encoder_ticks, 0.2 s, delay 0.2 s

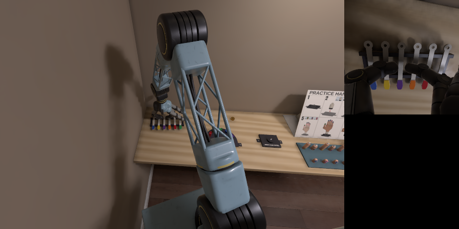R joints -1 44 0 105 -9 27 117, 726 -9 33, 6 -8 -100, -31 -95 5, 13, tips 0 -19 158, 30 125 157, 0 17 160, -30 125 157. Torso joints 478. Camera 16 178 868, 64 -22 -74, -32 -95 0
2035,2551,2046,3248,1941,2356,3383,13,0,-19,158,30,125,157,0,17,160,-30,125,157,478

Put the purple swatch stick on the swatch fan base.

2040,2567,2053,3248,1925,2340,3398,12,0,-20,158,30,125,157,0,17,160,-30,126,156,479
